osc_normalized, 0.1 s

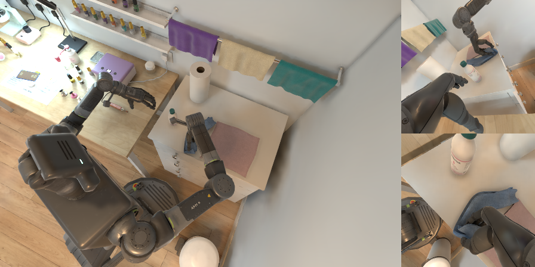R 424 -31 358, -54 -33 -77, 66 40 -64, 19, tips 15 30 124, 21 64 125, 4 64 125, -13 63 121, -28 65 109. L 392 280 431, 11 -14 -98, -63 75 -18, 96, tips 15 12 123, 21 -106 124, 4 -106 125, -13 -107 122, -28 -104 102. Base. Camera 148 -302 1397, 33 25 -91, 69 -73 5

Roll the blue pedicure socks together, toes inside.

[0.022, 0.014, 0.006, 0.046, -0.078, 0.001, 0.42, 0.000, -0.020, 0.000, 0.001, 0.024, -0.001, 0.000, 0.025, -0.001, -0.001, 0.021, 0.000, 0.000, 0.019, 0.000, 0.000, 0.000, 0.000, 0.000, 0.000, 0.000, -1.00, 0.000, 0.000, 0.000, 0.000, 0.000, 0.000, 0.000, 0.000, 0.000, 0.000, 0.000, 0.000, 0.000, 0.000, 0.000, 0.000, 0.000, 0.000]
